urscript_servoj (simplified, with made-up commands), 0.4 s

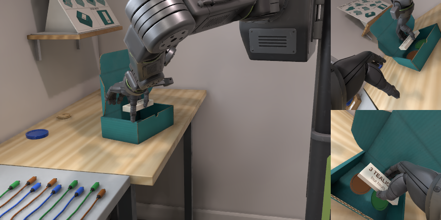R joints 89 14 -119 100 44 -69 110, 511 2 881, -1 0 -100, 100 -8 -1, 37, tips 13 12 104, 18 61 105, 3 61 105, -11 61 102, -23 56 92. L joints 82 77 -118 131 -4 -28 82, 436 207 922, 29 -17 -94, -82 47 -34, 81, tips 12 9 104, 18 -87 105, 3 -89 106, -10 -89 102, -24 -87 86. Torso joints 761. Base. Camera -136 1104 1221, 43 -86 -28, -90 -44 -3
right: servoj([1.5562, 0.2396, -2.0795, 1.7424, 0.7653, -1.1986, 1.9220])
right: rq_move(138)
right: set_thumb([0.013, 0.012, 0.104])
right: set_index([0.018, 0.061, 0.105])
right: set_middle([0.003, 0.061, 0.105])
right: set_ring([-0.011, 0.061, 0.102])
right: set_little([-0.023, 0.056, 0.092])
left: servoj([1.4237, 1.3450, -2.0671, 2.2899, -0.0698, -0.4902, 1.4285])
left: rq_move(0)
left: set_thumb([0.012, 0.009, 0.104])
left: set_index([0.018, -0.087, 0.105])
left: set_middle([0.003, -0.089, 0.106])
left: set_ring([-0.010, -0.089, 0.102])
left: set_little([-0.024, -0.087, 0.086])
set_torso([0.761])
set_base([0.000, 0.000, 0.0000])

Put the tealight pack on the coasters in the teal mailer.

right: servoj([1.5106, 0.2215, -2.0951, 1.6949, 0.7224, -1.1809, 1.9324])
right: rq_move(186)
right: set_thumb([0.014, 0.029, 0.101])
right: set_index([0.018, 0.052, 0.103])
right: set_middle([0.004, 0.055, 0.103])
right: set_ring([-0.011, 0.059, 0.101])
left: servoj([1.4215, 1.3447, -2.0664, 2.2872, -0.0725, -0.4873, 1.4309])
left: set_thumb([0.012, 0.010, 0.104])
left: set_index([0.018, -0.088, 0.105])
left: set_little([-0.024, -0.088, 0.086])
set_base([0.000, 0.000, -0.0001])
